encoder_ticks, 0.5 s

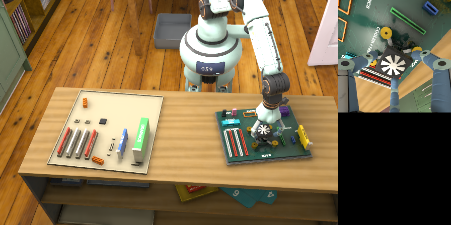R joints -21 46 77 -2 52 12, 566 214 90, 1 0 -100, 99 17 1, 76, tips 0 -46 146, 40 23 146, -40 23 146. Torso joints 320. Base. Camera 1472 -49 1176, -67 -9 -74, -9 100 -4
1813,2572,2927,2025,2643,2185,76,0,-46,146,40,23,146,-40,23,146,320,0,0,2048

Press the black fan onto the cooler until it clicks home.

1813,2555,2924,2025,2663,2185,76,0,-46,147,40,23,146,-40,23,146,320,0,0,2048
